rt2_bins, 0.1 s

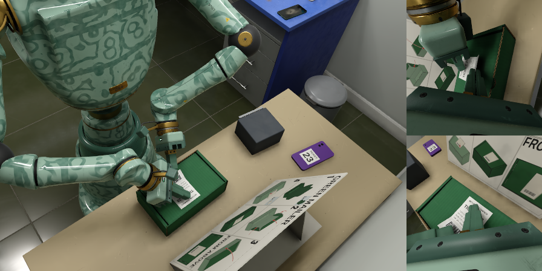R 499 -15 883, 43 56 -70, 79 -61 0, 0. L 431 -5 886, 75 -38 -54, -58 -2 -81, 0. Base. Camera 820 -301 1761, -41 42 -81, 63 77 8

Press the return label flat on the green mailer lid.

0 128 128 128 128 128 128 255 128 128 129 128 129 128 220 128 128 128
